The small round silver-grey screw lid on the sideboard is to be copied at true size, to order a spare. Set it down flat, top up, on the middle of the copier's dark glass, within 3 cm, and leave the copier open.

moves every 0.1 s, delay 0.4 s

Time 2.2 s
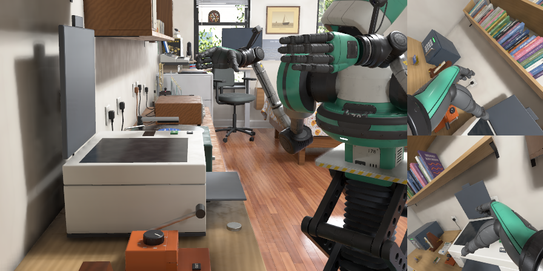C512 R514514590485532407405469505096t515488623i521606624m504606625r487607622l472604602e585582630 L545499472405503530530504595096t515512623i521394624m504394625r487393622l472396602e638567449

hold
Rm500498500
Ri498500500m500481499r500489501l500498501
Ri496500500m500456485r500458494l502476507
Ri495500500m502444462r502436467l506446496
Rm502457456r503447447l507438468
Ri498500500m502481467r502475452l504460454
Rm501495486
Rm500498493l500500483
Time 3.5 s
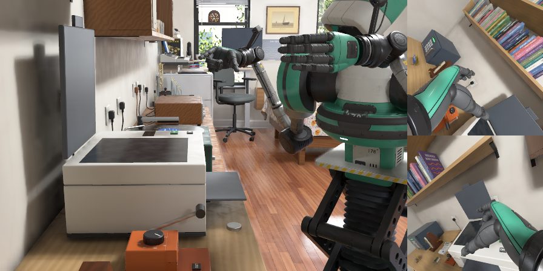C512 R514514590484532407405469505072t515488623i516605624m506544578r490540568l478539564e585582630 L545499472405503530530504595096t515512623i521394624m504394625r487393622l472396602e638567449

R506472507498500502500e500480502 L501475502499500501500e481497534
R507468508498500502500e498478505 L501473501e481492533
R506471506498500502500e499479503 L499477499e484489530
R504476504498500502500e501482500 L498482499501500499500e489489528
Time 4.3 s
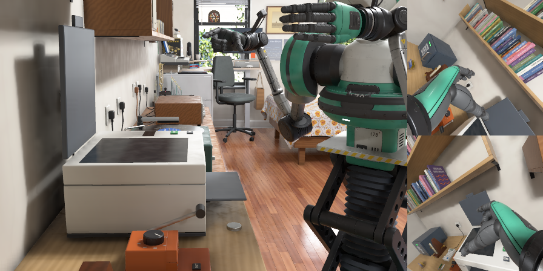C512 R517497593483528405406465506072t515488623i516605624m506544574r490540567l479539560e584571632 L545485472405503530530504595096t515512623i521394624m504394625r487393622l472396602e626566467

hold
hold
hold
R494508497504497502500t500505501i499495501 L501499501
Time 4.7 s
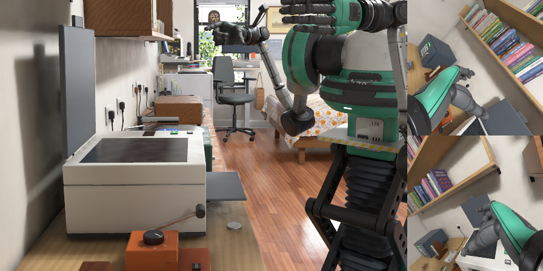C512 R518493594483527405407465507072t515488623i516605624m506544574r490540567l479539560e585566630 L545482472405503530530504595096t515512623i521394624m504394625r487393622l472396602e624563479

R489517491508493504500t500511501i499489501
R487522485509489505500t500511501i500489501
R489523482509487506500t500511500i500488497
R491522480509486506500t500510495i500487488
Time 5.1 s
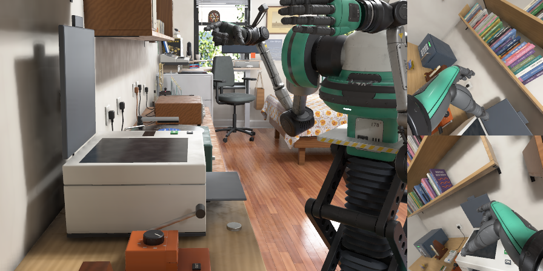C512 R518493594483528405407464506072t515488623i516605624m506544574r490540566l479539560e585566631 L545482471405503530530504595096t515512623i521394624m504394625r487393622l472396602e623564479

R494520478508485505500t500512487i501487483
R496520477508484504500t501513488i500492493
R497519476508484504500t500513496i501492500m500500498r500501498l500501498e489496505
R497519474508485504500t500501496i500499497m500499500r500501500l500501500e488495506
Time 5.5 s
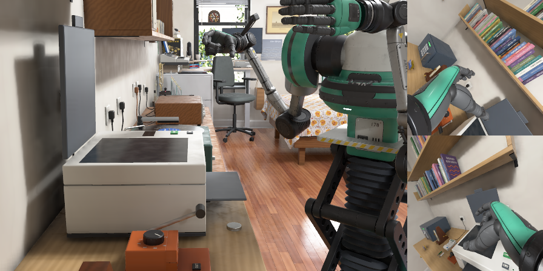C512 R513504587497539408411457485051t515501624i515590624m506544574r490540566l479539560e581567629 L545482472405503530530504595096t515512623i521394624m504394625r487393622l472396602e623564479

R498520473509485505500t499503497i500497498r500500499e486495506
R499520471510486505500t500509494i501492496m500500498r500500498l500500499
R500520469510487504500t500499497i500503500m500500501r500500501l500499500
R502520467511487504500t500502500i500497498m500500499r500500499l501500499e477499496
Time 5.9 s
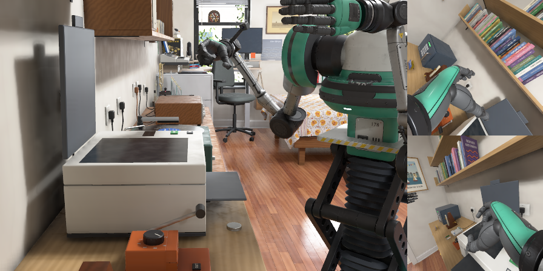C512 R512513577516550415421455458028t516517614i516577614m506544573r490540565l479539559e576567630 L545482472405503530530504595096t515512623i521394624m504394625r487393622l472396602e624564479

R503520465512488505500t501495497i500505497m500500502r500500502l501500501e470506483
R503521463513490505500t500496498i500504498e470506481
R505522462515491505500r500500501l500500501e474499490
R506521462516493506500e476490501
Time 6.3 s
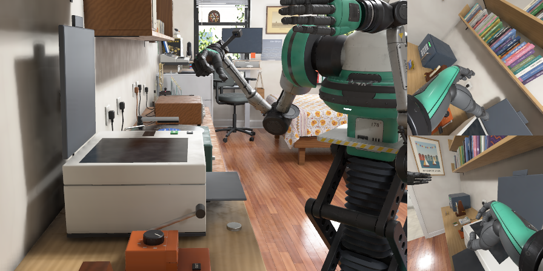C512 R512523564530564429435459436024t515520609i516574610m506543573r490540565l478539559e569564632 L545482472405503530530504595096t515512623i521394624m504394625r487393622l472396602e623564479

R507520462516496507500
R508521463516498508500
R509521463516500509500
R509520464516502509500
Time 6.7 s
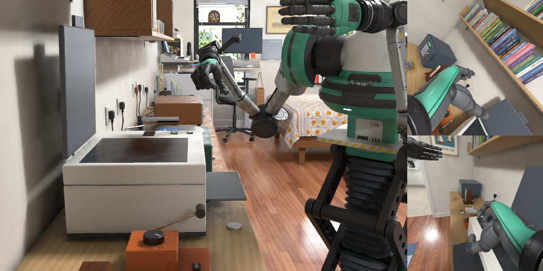C512 R514533549534579449450470419031t516516607i516579608m506544574r490540566l479539560e556566627 L545482471405503530530504595096t515512623i521394624m504394625r487393622l472396602e623564479

R510519466515503509500
R510518470513504509500e461462496
R510516474511504509500e463462490
R509516478510504509500e468471482
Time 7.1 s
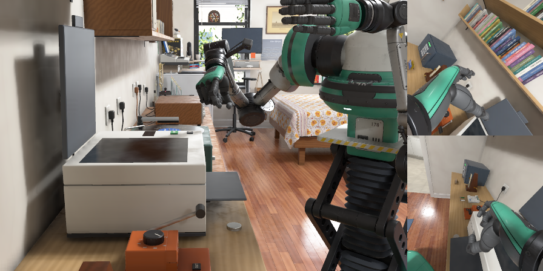C512 R518544533526593472455486412031t516515607i516579608m506544574r490540566l479539560e544556630 L545482472405503530530504595096t515512623i521394624m504394625r487393622l472396602e623564479

R508517480509505509500e478498469
R509517480509505509500e485517458
R511519478510505510500e487520451
R513523477511506512500e491520447
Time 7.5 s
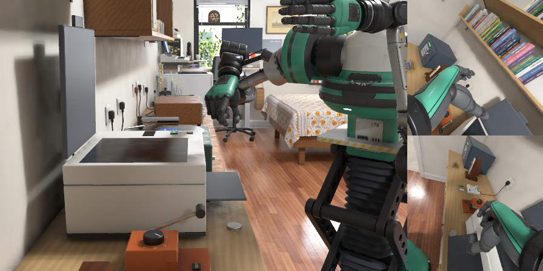C512 R522552522512599491453498412031t516515607i516579608m506544574r490540566l479539560e526539628 L545482472405503530530504595096t515512623i521394624m504394625r487393622l472396602e623564479

R515527478511505513500e495515448
R516530480511505514500e496507453
R516535483510504515500e496500457
R516541486509502515500e497497461
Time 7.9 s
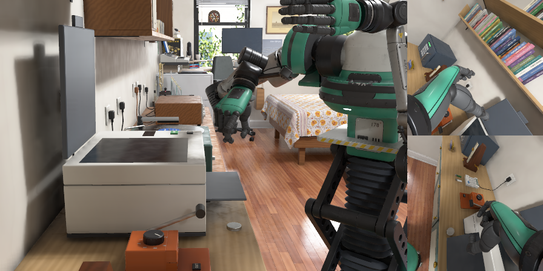C512 R525561514497600506446504416031t516515607i516579608m506544574r490540566l479539560e518542611 L545482472405503530530504595096t515512623i521394624m504394625r487393622l472396602e623564479

R513546491508499514500e496492470
R510548496505497512500e491480473
R504548502503496510500e487471477
R496548509502495507500e489469481
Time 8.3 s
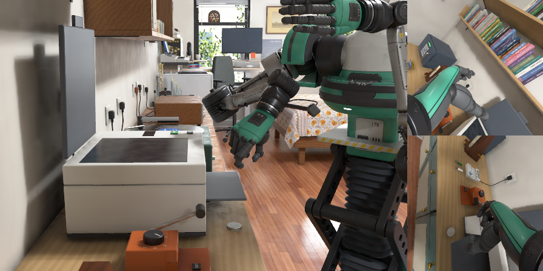C512 R530575506477595522439504421031t516515607i516579608m506544574r490540566l479539560e516546590 L545482471405503530530504595096t515512623i521394624m504394625r487393622l472396602e623564479

R490540511502496504500e492474488
R488530511502498501500e495482494
R492518508501499500500e497490498
hold
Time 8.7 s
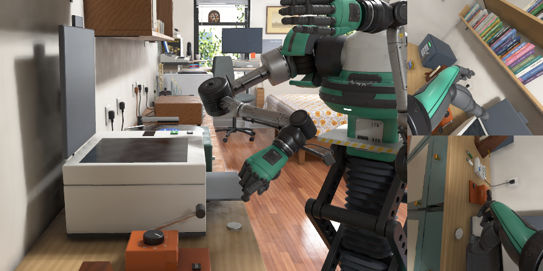C512 R533596505460587528442499418031t516515607i516579608m506544574r490540566l479539560e512538577 L545482471405503530530504595096t515512623i521394624m504394625r487393622l472396602e623564479

R500501501
hold
hold
R497506505e498495499
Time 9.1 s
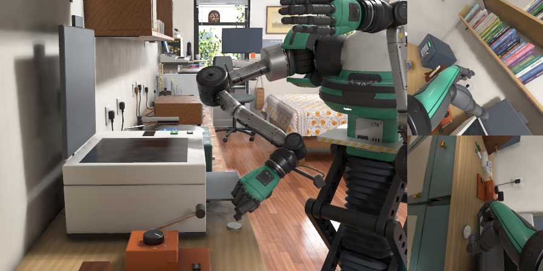C512 R528607509457586528445499417031t516515607i516579608m506544574r490540566l479539560e509530573 L545482472405503530530504595096t515512623i521394624m504394625r487393622l472396602e623564479

R492515510e497489497
R489519511e497487495
R489518511e498487494
R491515508e499490494
R494512505e500494494
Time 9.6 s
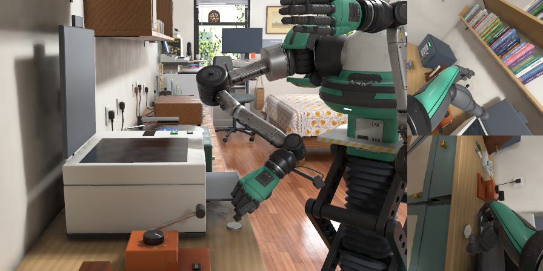C512 R528608510457586528445500417031t516515607i516579608m506544574r490540566l479539560e509529573 L545482472405503530530504595096t515512623i521394624m504394625r487393622l472396602e623564479

R497507503e500497496
R499502501
Rt501500501i500500501
Rt501501500i500498500
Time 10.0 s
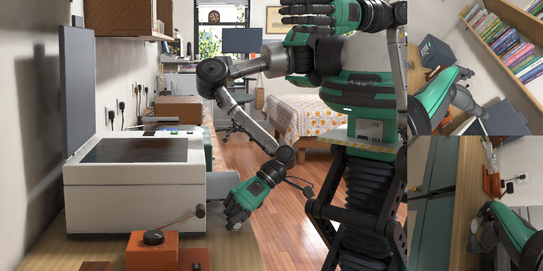C512 R523616515457586529445500417031t516515607i516579608m506544574r490540566l479539560e508524571 L545482472405503530530504595096t515512623i521394624m504394625r487393622l472396602e623564479

Rt502507499i501493500
Rt502511499i501488500
Rt502512499i501488500
Rt500501500i500499500
Rt500500499i500499499m500500498r500500498l500500498
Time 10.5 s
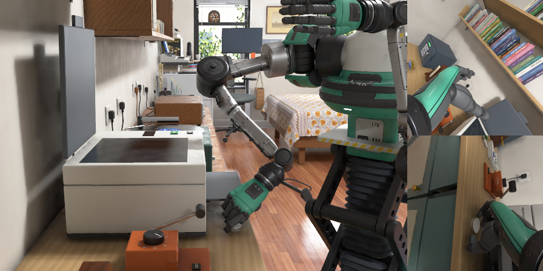C512 R523618515457586529445500417030t515516607i516579608m506544574r490540566l479539560e508523570 L545482472405503530530504595096t515512623i521394624m504394625r487393622l472396602e623564479

Rm500500497r500500497l501500497
R501498500t501503499i501496499
R503492499m500500497r500500497l501501497
R506486496t500502500i500497500m500500497r500500497
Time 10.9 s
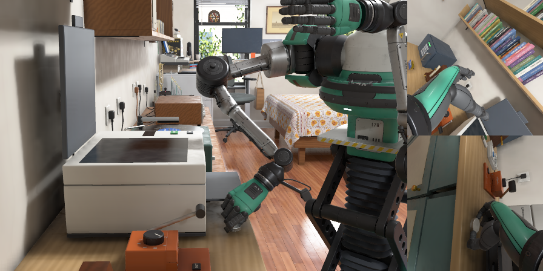C512 R522618515457586528444500417020t516523607i517572608m506544574r490540566l479539560e508523570 L545482471405503530530504595096t515512623i521394624m504394625r487393622l472396602e623564479

R510482494i500498500m500500497l500500498
R513480492m500500497r500501498l500500499
R516479490
R512486493
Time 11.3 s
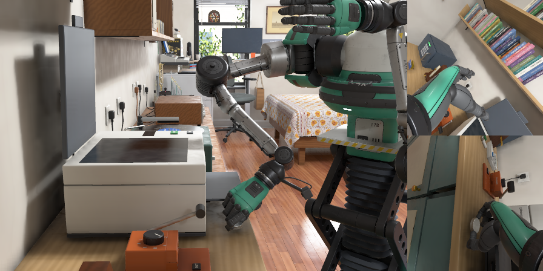C512 R523616515457586528444500417020t517522606i517572607m506544571r490540563l479540556e508523570 L545482471405503530530504595096t515512623i521394624m504394625r487393622l472396602e623564479

R505494497
hold
hold
R502487498
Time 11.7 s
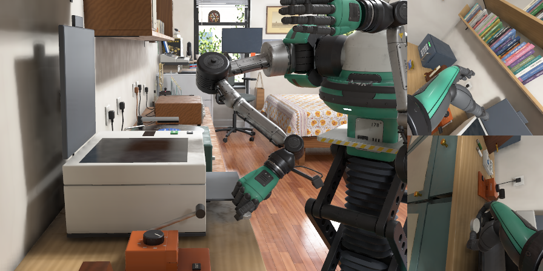C512 R529607511457586528445500417020t517522606i517572608m506544567r490541560l479540555e508520567 L545482472405503530530504595096t515512623i521394624m504394625r487393622l472396602e623564479

R504473496
R501460497
R496453501
R489450504
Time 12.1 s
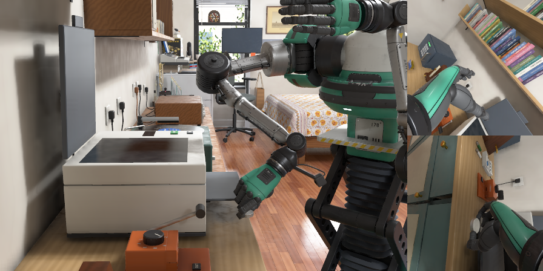C512 R529606511457586529444500417020t517522606i517572608m506544567r490541560l479540555e509520566 L545482472405503530530504595096t515512623i521394624m504394625r487393622l472396602e623564479

R483451507500501500500
R477454510t500503499i500497499m500500501
R472457512501501500500
R467462514t500504499m500500499r500501499l500501499
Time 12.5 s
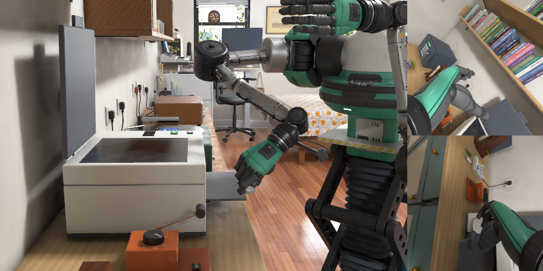C512 R529588510457586528445500417020t517522606i517572608m506544567r490541560l479540555e507511569 L545482471405503530530504595096t515512623i521394624m504394625r487393622l472396602e623564479

R463467516i501496499r500501498
R459473518m500501498l500501498
R456479519m500501498
R454485519500500500500r500500499
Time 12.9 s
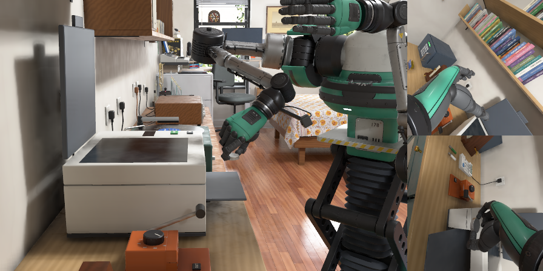C512 R518568515457586529444500417020t516523606i517572607m506544568r490541560l479540555e505500585 L545482471405503530530504595096t515512623i521394624m504394625r487393622l472396602e623564479

R452491520
R451496520
R452499520
R454502520500499500500
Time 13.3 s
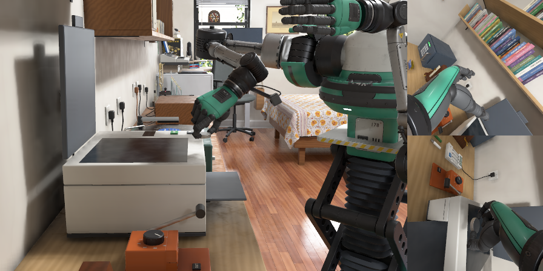C512 R500558522457586529444500417020t516523606i517571607m506545565r490542558l478541553e508499607 L545482472405503530530504595096t515512623i521394624m504394625r487393622l472396602e623564479

R455505519
R459507517
R465510514
R475516510
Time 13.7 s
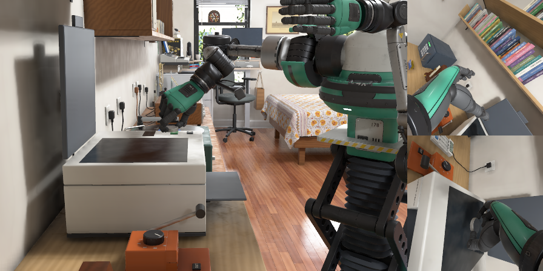C512 R478556531458586529444500417020t516523606i517571607m506545565r490542558l478541552e513503621 L545482472405503530530504595096t515512623i521394624m504394625r487393622l472396602e623564479

R484520506
R493520503
R498518501t501503499i500497499
R500514500t501502500i500498500m500499501r500500501l501499501
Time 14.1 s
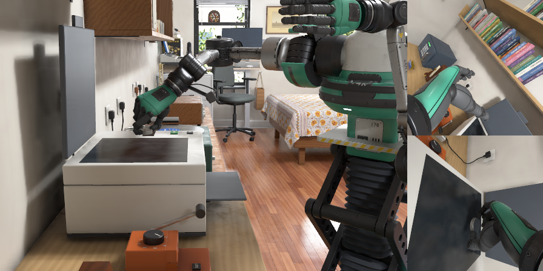C512 R462560538458586529444501417020t516523606i517571607m506545565r490542558l478541552e516506626 L545482472405503530530504595096t515512623i521394624m504394625r487393622l472396602e623564479

R501509499m500499502
R501505500m500499503r500500502l500499502
R501502500500499500500i500498499
hold
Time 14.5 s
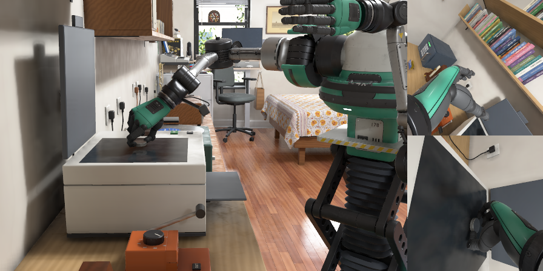C512 R459569539457586529444500417020t517523606i517571607m506545565r490542558l478541552e515507625 L545482472405503530530504595096t515512623i521394624m504394625r487393622l472396602e623564479

Rt500503499i500497499
Rm500501499
Rt500504499i500496499r500500499l501501499
R500502500t500503500i500497500
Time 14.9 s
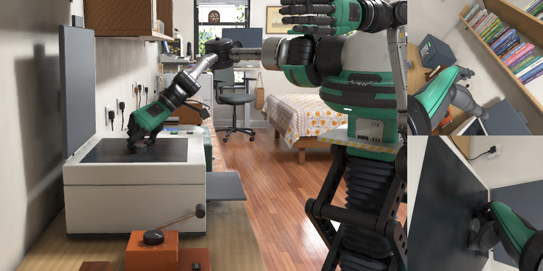C512 R459570539457586528445500416020t517523606i517572607m506543568r490542560l478540554e515507625 L545482472405503530530504595096t515512623i521394624m504394625r487393622l472396602e623564479

Rt500501500i500499500m500499500l500500499
Rt500499500i500501500m500499501r500500501l500499501
Rt500498500i500502500r500500501
Rt500497500i500503500l500500501
R501502500t500497500
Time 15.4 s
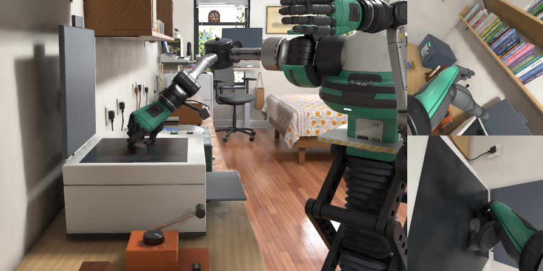C512 R459570539457586528445500416020t517523606i517571607m506544567r490542559l479541554e515507625 L545482472405503530530504595096t515512623i521394624m504394625r487393622l472396602e623564479

Rt498494502i499507502m500500501r500500501l500500501
Rt498493502i498508503m500500504r500499503l500499502
Rt500493502i499508503m500500505r500498503l501499503
Rt501495501i499507502r500498503l501499503
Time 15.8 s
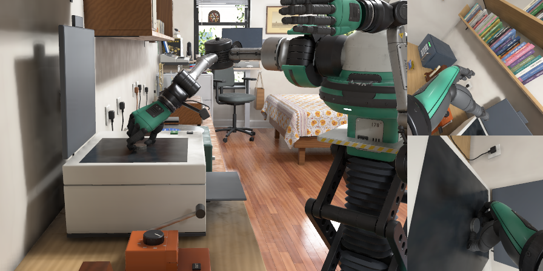C512 R459571539457586528445500416023t516521606i517573606m506543568r490542560l478540555e515507625 L545482472405503530530504595096t515512623i521394624m504394625r487393622l472396602e623564479

R499502501t502497501i499506502m500500503r500500502
R500495501r500500502l500500502
R502485502
R506472503t501502500i501498500r500500502
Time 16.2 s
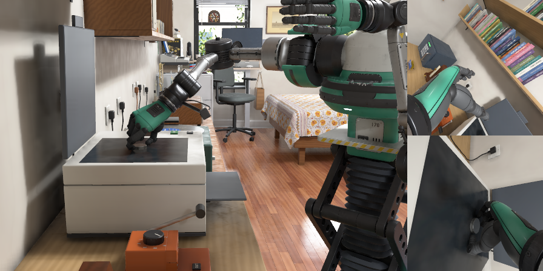C512 R459570539457586528445500416032t514514608i516579608m506543572r490540563l479539557e515507625 L545482472405503530530504595096t515512623i521394624m504394625r487393622l472396602e623564479

R512465505t499499504i500499504
R519463507t499495510i500502510
R523465509t499494511i500503510
R523470509t500496507i500503507
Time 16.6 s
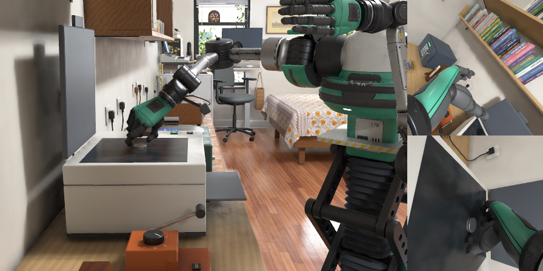C512 R459566539457586528445500416037t516512609i515584610m506543574r491540565l479539559e516507626 L545482471405503530530504595096t515512623i521394624m504394625r487393622l472396602e623564479

R522477509i500502502
R519483507
R514488506t500499500i500501500
R508493503
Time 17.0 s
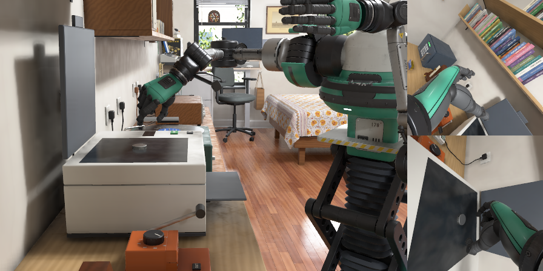C512 R468550542456586528445499416042t515507619i515586619m506543574r491540566l479539559e520508631 L545482472405503530530504595096t515512623i521394624m504394625r487393622l472396602e623564479

hold
hold
hold
hold
